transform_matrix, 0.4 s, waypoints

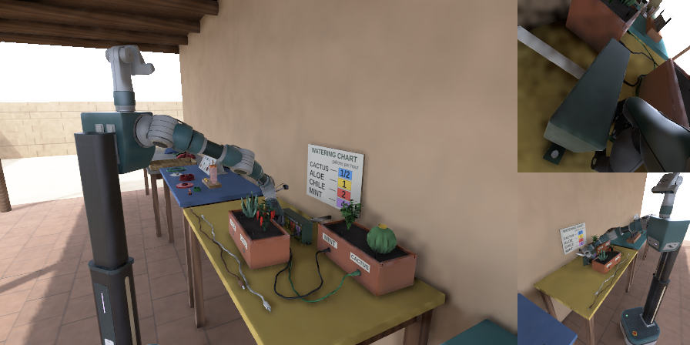R 521 -464 28, 10 4 -99, -72 -68 -10, 12, tips 18 28 107, 17 66 108, 6 44 73, -10 41 64, -21 39 58. Base. Camera -773 -872 626, 91 36 -23, 37 -93 -1
matrix: 0.684 -0.723 0.100 0.521 -0.728 -0.684 0.038 -0.464 0.041 -0.099 -0.994 0.028; gripper: 0.012; thumb: 0.018 0.028 0.107; index: 0.017 0.066 0.108; middle: 0.006 0.044 0.073; ring: -0.010 0.041 0.064; little: -0.021 0.039 0.058
base: 0.000 0.000 0.000

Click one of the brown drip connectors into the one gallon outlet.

matrix: 0.684 -0.723 0.100 0.521 -0.728 -0.684 0.039 -0.461 0.040 -0.099 -0.994 0.039; gripper: 0.016; thumb: 0.017 0.025 0.107; index: 0.016 0.069 0.108; ring: -0.010 0.041 0.066; little: -0.021 0.039 0.059
